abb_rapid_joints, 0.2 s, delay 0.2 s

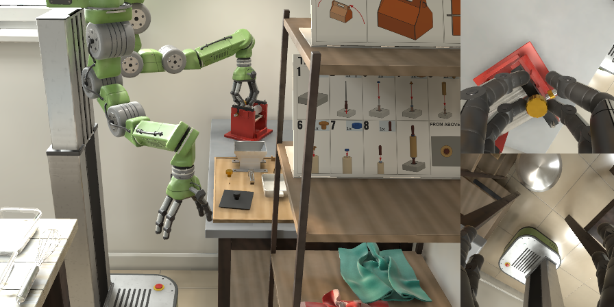R joints 52 -28 77 55 134 129 -138, 315 -493 87, 0 0 -100, -76 -65 0, 126, tips 18 -74 147, 18 74 147, -18 74 147, -18 -74 147. L joints 23 -10 87 30 58 -135 54, 504 342 170, 5 -12 -99, -91 -42 1, 16, tips 18 16 147, 18 -16 147, -18 -19 148, -18 19 148. Torso joints 812. Base. Camera 429 -1801 869, 1 92 -40, 100 0 2
T_ROB_R: MoveAbsJ [51.7,-28.4,76.9,54.6,133.9,128.8,-138.3], vmax, fine, tool0;
T_ROB_R: g_MoveTo 126.1;
T_ROB_R: Set_thumb [18.4,-73.9,146.7];
T_ROB_R: Set_index [18.4,73.7,146.7];
T_ROB_R: Set_middle [-18.4,73.7,146.7];
T_ROB_R: Set_ring [-18.4,-73.7,146.7];
T_ROB_L: MoveAbsJ [23.3,-10.0,86.6,29.8,58.5,-135.0,54.0], vmax, fine, tool0;
T_ROB_L: g_MoveTo 16.5;
T_ROB_L: Set_thumb [18.4,16.2,146.6];
T_ROB_L: Set_index [18.4,-16.3,146.5];
T_ROB_L: Set_middle [-18.4,-18.8,147.8];
T_ROB_L: Set_ring [-18.4,18.9,147.8];
Set_torso [811.8];
Set_base [0.0,0.0,0.0];

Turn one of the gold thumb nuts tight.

T_ROB_R: Set_index [18.4,73.6,146.7];
T_ROB_R: Set_middle [-18.4,73.6,146.7];
T_ROB_R: Set_ring [-18.4,-73.6,146.7];
T_ROB_L: MoveAbsJ [22.3,-5.0,80.8,31.3,65.9,-149.0,11.2], vmax, fine, tool0;
T_ROB_L: g_MoveTo 16.3;
T_ROB_L: Set_index [18.4,-16.6,146.3];
T_ROB_L: Set_middle [-18.4,-9.4,144.5];
T_ROB_L: Set_ring [-18.4,9.0,144.5];
Set_base [-0.2,-0.2,0.0];
